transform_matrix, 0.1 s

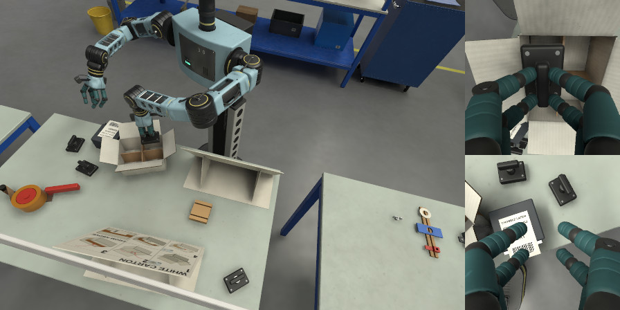R 466 -353 1015, 50 6 -87, 10 -99 -1, 34, tips 19 -25 131, 19 25 131, -19 25 131, -19 -25 131. L 399 -62 975, -3 -4 -100, 64 77 -5, 10, tips 19 13 130, 19 -14 130, -19 -12 130, -19 14 130. Base. Camera 762 636 1835, -49 -31 -81, -62 78 8
right matrix: 0.863 0.102 0.495 0.466 0.085 -0.995 0.056 -0.353 0.498 -0.006 -0.867 1.015; gripper: 0.034; thumb: 0.019 -0.025 0.131; index: 0.019 0.025 0.131; middle: -0.019 0.025 0.131; ring: -0.019 -0.025 0.131
left matrix: -0.770 0.637 -0.030 0.399 0.638 0.769 -0.037 -0.062 -0.001 -0.047 -0.999 0.975; gripper: 0.010; thumb: 0.019 0.013 0.130; index: 0.019 -0.014 0.130; middle: -0.019 -0.012 0.130; ring: -0.019 0.014 0.130
base: 0.000 0.000 0.000

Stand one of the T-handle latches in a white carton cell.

right matrix: 0.863 0.102 0.495 0.466 0.086 -0.995 0.055 -0.353 0.498 -0.005 -0.867 1.015; index: 0.019 0.026 0.131
left matrix: -0.770 0.637 -0.030 0.399 0.638 0.769 -0.037 -0.062 0.000 -0.047 -0.999 0.957; gripper: 0.000; thumb: 0.019 0.002 0.125; index: 0.019 0.004 0.122; middle: -0.019 0.006 0.121; ring: -0.019 -0.003 0.122
